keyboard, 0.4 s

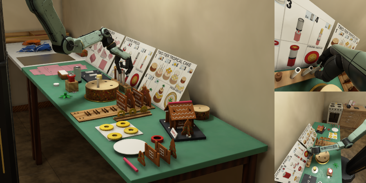R -83 731 2583, 0 100 0, 98 0 -19, 25, tips 20 34 149, 31 78 150, 8 78 150, -13 49 80. Base. Camera 855, 0 32 95, 100 0 0

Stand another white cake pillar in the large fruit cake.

> f10 x15 thumb -1 5 0 index 0 -6 0 middle 0 -6 0
